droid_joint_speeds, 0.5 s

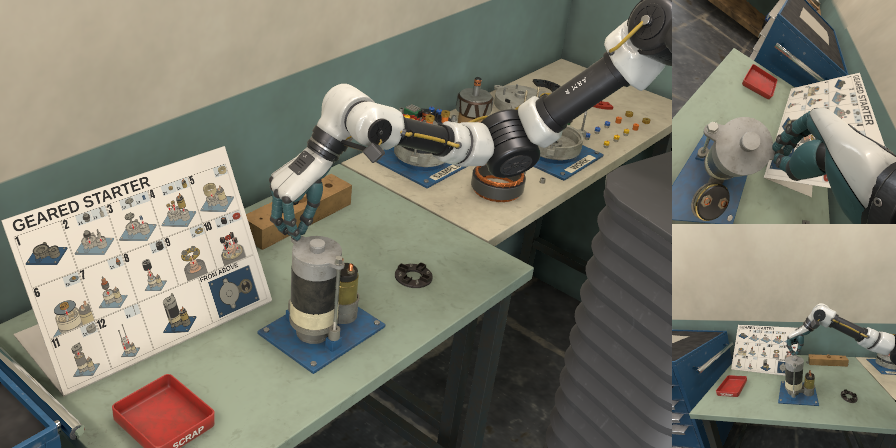R joints 24 29 89 32 -76 -5, 550 -402 205, 0 0 -100, 100 8 0, 1, tips 15 39 124, 25 54 126, 6 55 125, -10 40 58, -21 40 52. Torso joints 449. Base. Camera 1197 760 1107, -44 -71 -56, -86 50 5

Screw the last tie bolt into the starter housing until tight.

[-0.03, -0.15, 0.05, -0.47, -0.04, 0.52, 1.00, 0.000, 0.000, 0.000, 0.000, 0.000, 0.000, 0.000, 0.000, 0.000, 0.000, 0.000, 0.000, -0.001, 0.003, -0.003, 0.000, 0.000, 0.000, 0.000]
